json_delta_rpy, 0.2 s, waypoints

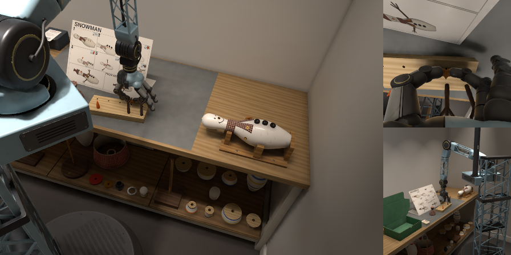R 508 326 50, 0 0 -100, 70 -72 0, 11, tips 0 -20 157, 30 105 171, 0 14 160, -30 105 171. Base. Camera 23 -619 961, 48 51 -71, 79 -61 10

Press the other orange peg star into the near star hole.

{"arm": {"position": {"x": 0.1, "y": 0.2, "z": 11.8}, "grip": 0.00, "thumb": {"thumb_x": 0.0, "thumb_y": 4.1, "thumb_z": -1.8}, "index": {"index_x": 0.0, "index_y": -8.0, "index_z": 4.0}, "middle": {"middle_x": 0.0, "middle_y": -8.0, "middle_z": -4.0}, "ring": {"ring_x": 0.0, "ring_y": -6.2, "ring_z": 3.8}}}
